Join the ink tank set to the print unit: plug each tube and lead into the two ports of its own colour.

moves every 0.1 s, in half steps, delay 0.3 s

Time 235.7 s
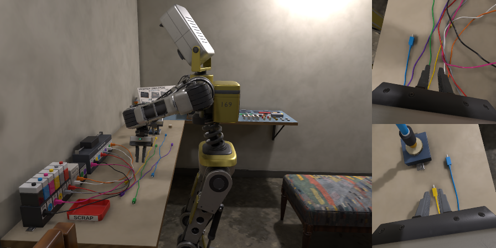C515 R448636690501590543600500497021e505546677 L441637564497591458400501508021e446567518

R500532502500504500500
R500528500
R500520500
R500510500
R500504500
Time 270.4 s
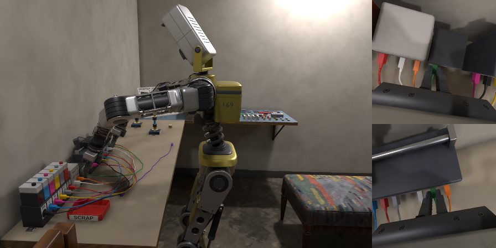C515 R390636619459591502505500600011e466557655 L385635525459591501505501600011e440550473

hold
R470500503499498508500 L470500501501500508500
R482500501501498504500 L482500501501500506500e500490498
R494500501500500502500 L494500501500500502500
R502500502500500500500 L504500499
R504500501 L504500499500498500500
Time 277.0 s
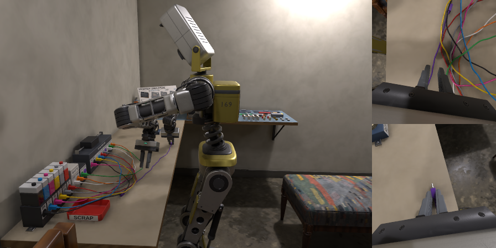C515 R474641659504585553600500493011e507551676 L449637547489590459404500527021e441563503

R510422565 L500500500
R521428571
R525432575
R528438576e588470480
R526448577
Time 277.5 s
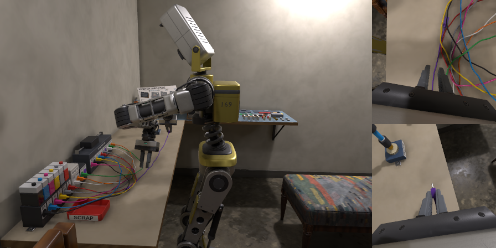C515 R473622673504585553600500493011e527538677 L449637547489590459404500527021e441563503

R519460574
R510476555
R504490532
R500496514
hold
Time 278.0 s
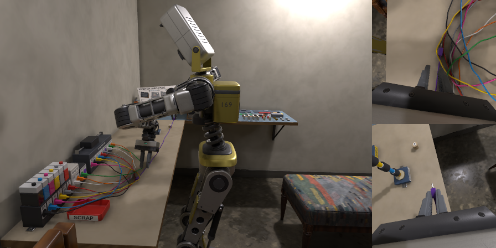C515 R480608694504585553600500493011e544532672 L449637547489590459404500527021e441563503

hold
hold
hold
hold
R501500508 L499494508500502500506
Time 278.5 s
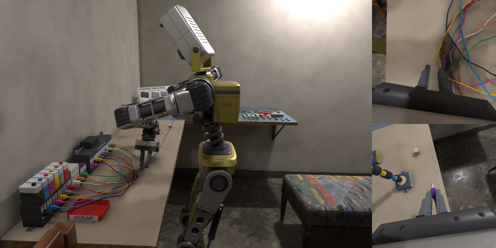C515 R480607696504585553600500493011e544532672 L449637547489590459404500527021e441563503

R503500518 L500484522500504500500
R508500535 L501474551500512500500
R513500551e515500495 L501468577500520500500
R517500564e513500494 L503472595500526500500
R518500570e509500496 L502482601502528500500
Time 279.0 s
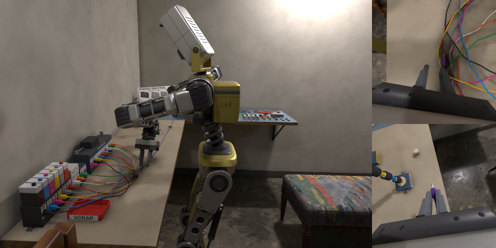C515 R481607699504585553600500493011e545531672 L449634551488590459404500529027e441562508

R517500572 L501498587502524500500
R516500570500500502500 L499512565500520502500
R517502560 L496528533500514502500
R513498549 L493532507502508500500
R506498533 L490528492502504500500
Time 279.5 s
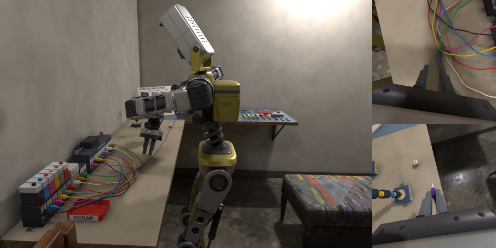C515 R486608719504585553600500493011e547531671 L449630577478590463415500552027e449559529

R504498522 L491520485
L496510491
R502500502
hold
hold
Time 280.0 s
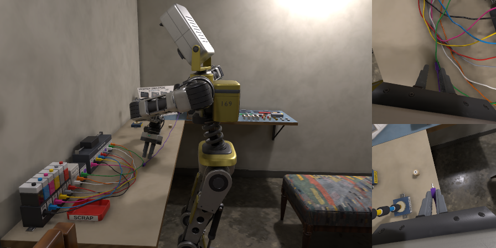C515 R488607728503585553600500493011e546531671 L447637576477591465417500555027e450562528

R500500500
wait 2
L498502500500500500494
L494506503
L493512507500502500500e505512505
L492516510e509520506
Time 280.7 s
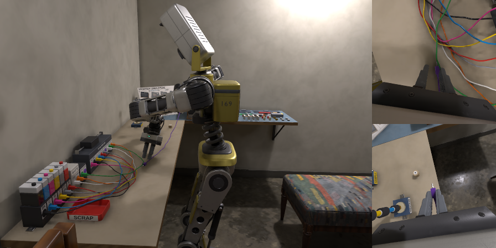C515 R488607728503585553600500493011e546531671 L447637576477591465417500555026e450562528

L493520507498502500500e513526504
L495520505e514530501
L496512503500502500500
hold
hold
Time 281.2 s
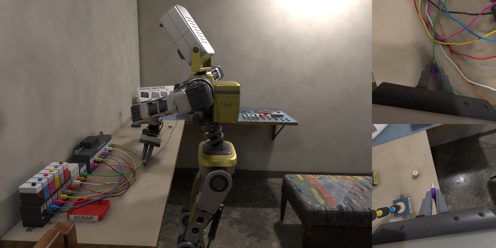C515 R488607728503585553600500493011e546532671 L445641578476590465417501556021e453568530

L500502502502502500503
L500504502502506500500
L500504502502508500500
L500506502504510497500
L500508502504510497500
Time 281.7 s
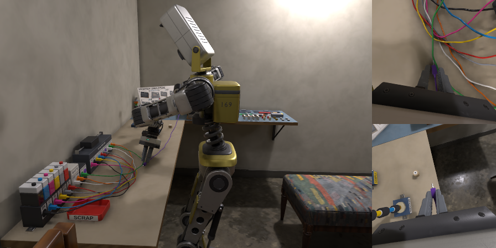C515 R488607728503585553600500493011e546532671 L445642578476591466418500558024e453568529

L500510502502508498500
L500510500
L500508500500502500500
hold
hold
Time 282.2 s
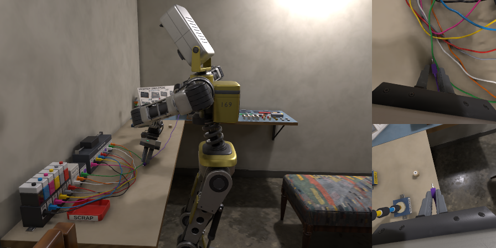C515 R488607728503585553600500493011e546532671 L445644579475592470423500564024e452569528

L500500500502500500476
hold
hold
hold
hold
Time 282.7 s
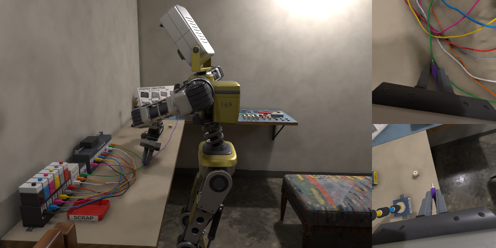C515 R488607728503585553600500493011e546532671 L445645579475592471424500565011e452569527

hold
hold
hold
hold
hold
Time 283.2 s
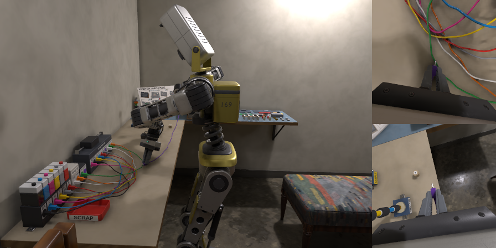C515 R488607728503585553600500493011e546532671 L445645579475592471424500565011e452569527

hold
hold
hold
hold
hold
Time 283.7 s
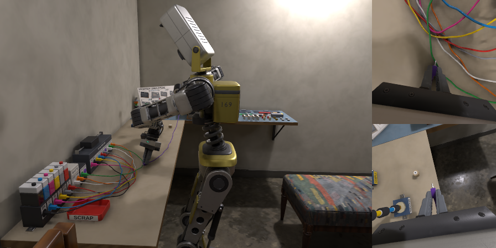C515 R488607728503585553600500493011e546532671 L445645579475592471424500565011e452569527

L498492500
R500500498 L498478502500502500500
R497500494 L498456502500504500500
R496498487 L498436500500506500500
R487498470 L493418495498514500500
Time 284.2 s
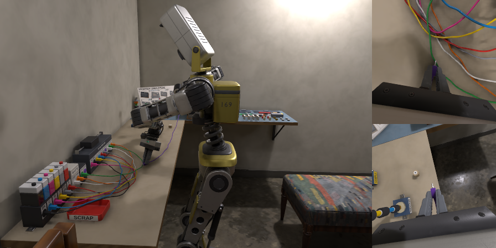C515 R488607728503585553600500493011e546532671 L445643579475592471424500565011e451568527

R477496451 L488408490498520500500
R463494429500498500500 L482414481500522500500
R454494415500494498500 L479428471500522500500e472458456
R447494410500486498500e481510509 L474442466498520500500e476466454
R445496408500480500500e479512510 L474456466498518500500e480472455
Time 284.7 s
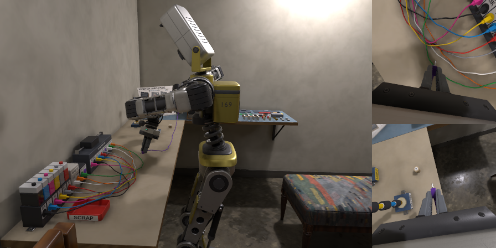C515 R484607719503585553600500493011e545532672 L443623578471592474433499574011e444555521

R445498410500476500500e475510510 L474466466500516498500
R445498408498472500500e472512511 L474472466500516498500
R443498409498470500500 L473478464500514500500
R441498409500470500500 L473484464500514500500
R441500409500468500500 L471486464500514500500
